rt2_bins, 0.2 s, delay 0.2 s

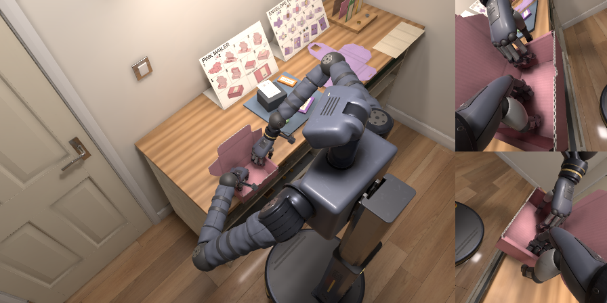R 420 -79 864, 0 -9 -100, 5 99 -9, 30, tips 16 22 124, 22 65 125, 4 70 125, -13 74 122, -28 90 109. L 419 69 837, 1 -1 -100, -46 89 -1, 42, tips 14 -20 124, 21 -78 126, 4 -76 125, -13 -77 121, -27 -79 109. Base. Camera -182 535 2184, 48 -33 -82, -68 -73 -11

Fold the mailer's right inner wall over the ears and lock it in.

0 129 127 127 128 128 128 183 128 128 128 128 128 128 128 128 128 128 128 128 128 128 128 128 128 128 128 128 128 145 128 129 127 128 128 128 128 128 128 128 128 128 128 128 128 128 128 128
